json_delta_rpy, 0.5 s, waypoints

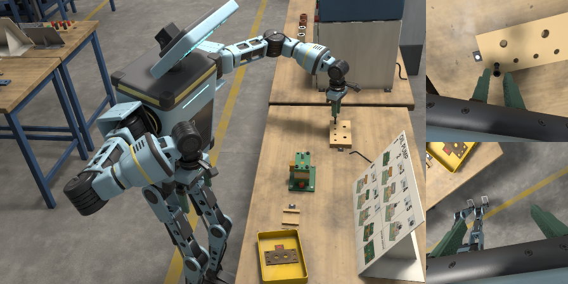R 340 -360 321, -1 0 -100, 0 -100 0, 110. L 456 548 84, 0 -1 -100, -12 -99 1, 23. Base. Camera 956 -1090 1196, -48 65 -59, 85 52 -11

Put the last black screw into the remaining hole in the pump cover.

{"right": {"position": {"x": -0.2, "y": 0.3, "z": 0.1}}, "left": {"position": {"x": 0.6, "y": -0.7, "z": -15.0}, "rotation": {"roll": 1.0, "pitch": 2.8, "yaw": -0.1}}}
